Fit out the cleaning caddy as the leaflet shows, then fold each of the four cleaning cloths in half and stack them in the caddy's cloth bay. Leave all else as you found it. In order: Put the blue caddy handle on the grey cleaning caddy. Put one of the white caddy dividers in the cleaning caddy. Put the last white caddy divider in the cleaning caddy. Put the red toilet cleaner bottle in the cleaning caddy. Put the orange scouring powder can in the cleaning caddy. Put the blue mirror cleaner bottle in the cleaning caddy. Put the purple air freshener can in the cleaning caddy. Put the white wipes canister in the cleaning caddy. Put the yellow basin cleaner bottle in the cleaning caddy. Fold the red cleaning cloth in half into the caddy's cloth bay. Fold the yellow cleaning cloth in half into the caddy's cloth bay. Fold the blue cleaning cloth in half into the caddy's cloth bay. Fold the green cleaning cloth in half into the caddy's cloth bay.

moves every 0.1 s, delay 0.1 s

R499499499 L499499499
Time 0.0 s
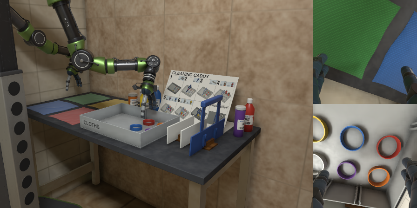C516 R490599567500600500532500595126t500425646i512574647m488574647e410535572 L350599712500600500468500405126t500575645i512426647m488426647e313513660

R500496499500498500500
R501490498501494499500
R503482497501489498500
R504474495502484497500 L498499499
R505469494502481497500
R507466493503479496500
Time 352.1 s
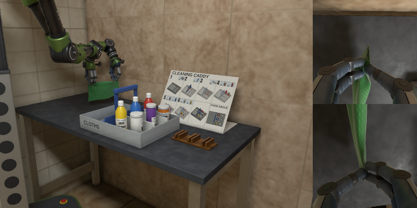C516 R394582664500600500574500433000t500495642i512508645m488507645e389527568 L429582701500600500574500433000t500507643i512491645m488494645e352525654

R498494460500498500500 L496495461500498500500
R497494454500498500500 L495495455500498500500
R497493452500498500500 L494494453500498500500
R497494452500498500500 L494495453500498500500
R497494453500498500500 L495495454500498500500
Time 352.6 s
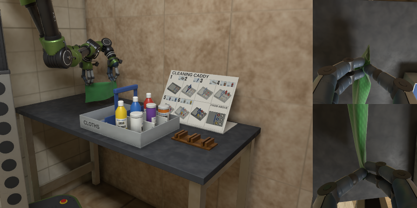C516 R393580645500600501576500435000t500495642i512508645m488507645e386532550 L427580683500600500576500435000t500507643i512491645m488494645e345530643

R497494452499498500500 L495495454500498500500
R497494452499498500500 L496495454500498500500
R499494452 L497494454
R501494453 L499494454
R504494453499499499500 L501494455
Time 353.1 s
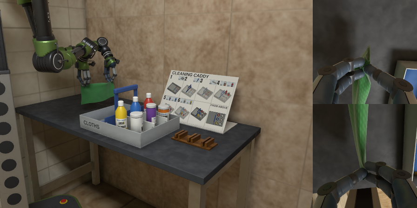C516 R393577626500600500577500437000t500495642i512508645m488507645e382534533 L426578665500600501577500437000t500507643i512491645m488493645e337533634

R505493453 L502495455
R505494453 L503495455
R505494454499500499500 L503495456
R505494457498500498500 L502495458
R504494461 L502495463
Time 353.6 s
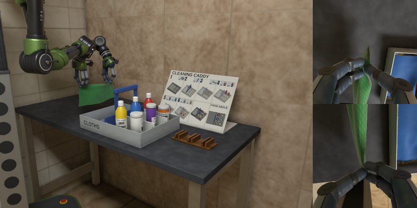C516 R395575609501600500578499437000t500495642i512508645m488507645e377533520 L427576648500600501577501437000t500507643i512491645m488493645e333533630

R503495467 L501496468
R503496473 L501496474
R502497479 L501497480
R501498485 L501497486499500500500
R500498491 L500498491
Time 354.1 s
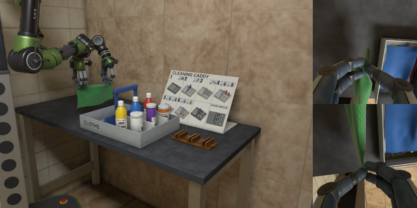C516 R397573596502600499578497437000t500495642i512508645m488507645e371530511 L428575636500600501578500437000t500507643i512491645m488493645e332533629

hold
hold
hold
hold
hold
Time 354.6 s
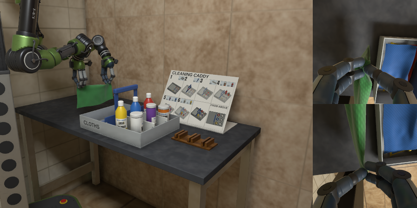C516 R397573595502600498578497437000t500495642i512508645m488507645e369530509 L429575635500600500578500437000t500507643i512491645m488493645e332533628

R499500500 L498500500
R498500500 L498500501
hold
R498500500
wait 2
R502500497500500499500 L502499497
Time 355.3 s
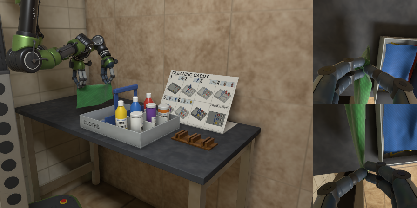C516 R397573595502600498578497437000t500495642i512508645m488507645e369530509 L428575635500600500578500437000t500507643i512491645m488493645e331533628

R506499494499500499500 L505499494
R512499489499500498500 L511499489
R516499485498500498500 L514499486500499499500
R518499483 L517500484
R519499482498500498500 L518499484499499498500
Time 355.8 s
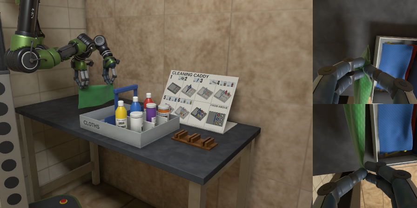C516 R401573591504600497578495437000t500495642i512508645m488507645e368530510 L432575632500600500578500437000t500507643i512491645m488493645e334533629

R519499482498499498500 L518499483
R519499483498499497500 L517499483
R519500483 L517499483499500499500
R518501483498500498500 L517501484
R516507485 L515507487499499499500
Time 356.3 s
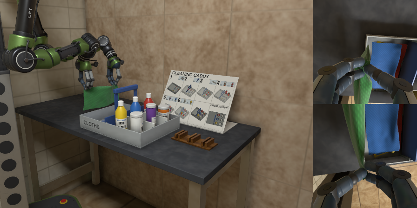C516 R410573584507600495578491438000t500495642i512508645m488507645e363530512 L441575624502600499578498438000t500507643i512491645m488493645e341532628

R512513489499500499500 L511513490
R506519494 L505520494
R502523497501500500500 L501523498500500499500
R499524499 L498525500
R498525500501500501500 L498526501
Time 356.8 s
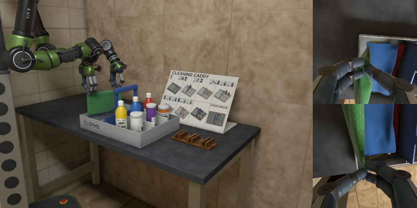C516 R414581581507600495578491438000t500495642i512508645m488507645e361529513 L444583622502600498579497438000t500507643i512491645m488493645e343532628

R501524498 L500525498500500499500
R504523495500500500500 L504524495499500498500
R509521492499500498500 L509521492498500498500
R512518489498500497500 L512519490498500497500
R515515487497500496500 L515515488497500496500
